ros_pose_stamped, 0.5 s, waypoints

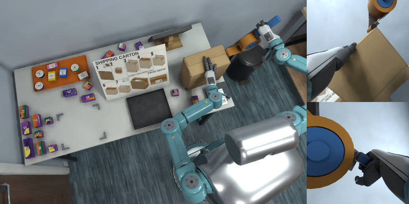R 536 -530 1171, 70 -58 -41, 69 42 59, 0, tips 2 32 121, 16 39 71, 6 39 67. L 490 -195 977, 46 -22 -86, -79 33 -51, 28, tips 55 -105 74, 27 -144 96, 5 -152 100. Base. Camera 173 343 2226, 26 -14 -96, -51 -86 -1
right_pose: {position: {x: 0.5365, y: -0.5302, z: 1.1714}, orientation: {x: 0.538, y: 0.646, z: 0.002, w: 0.542}}
right_gripper: {position: 0.0000}
right_thumb: {thumb_x: 0.0015, thumb_y: 0.0316, thumb_z: 0.1208}
right_index: {index_x: 0.0156, index_y: 0.0387, index_z: 0.0713}
right_middle: {middle_x: 0.0057, middle_y: 0.0389, middle_z: 0.0671}
left_pose: {position: {x: 0.4905, y: -0.1953, z: 0.9766}, orientation: {x: -0.534, y: 0.803, z: -0.226, w: 0.138}}
left_gripper: {position: 0.0284}
left_thumb: {thumb_x: 0.0551, thumb_y: -0.1045, thumb_z: 0.0736}
left_index: {index_x: 0.0268, index_y: -0.1437, index_z: 0.0963}
left_middle: {middle_x: 0.0048, middle_y: -0.1522, middle_z: 0.1005}
base: {forward: 0.0000, left: 0.0000, turn_left: 0.000}

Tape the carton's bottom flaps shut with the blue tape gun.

right_pose: {position: {x: 0.5480, y: -0.4760, z: 1.2235}, orientation: {x: 0.440, y: 0.656, z: -0.124, w: 0.601}}
right_thumb: {thumb_x: 0.0014, thumb_y: 0.0333, thumb_z: 0.1205}
right_index: {index_x: 0.0148, index_y: 0.0393, index_z: 0.0679}
right_middle: {middle_x: 0.0078, middle_y: 0.0412, middle_z: 0.0592}
left_pose: {position: {x: 0.4901, y: -0.1943, z: 0.9675}, orientation: {x: -0.534, y: 0.808, z: -0.209, w: 0.137}}
left_gripper: {position: 0.0280}
left_thumb: {thumb_x: 0.0574, thumb_y: -0.1014, thumb_z: 0.0777}
left_index: {index_x: 0.0278, index_y: -0.1396, index_z: 0.1008}
left_middle: {middle_x: 0.0037, middle_y: -0.1497, middle_z: 0.1059}
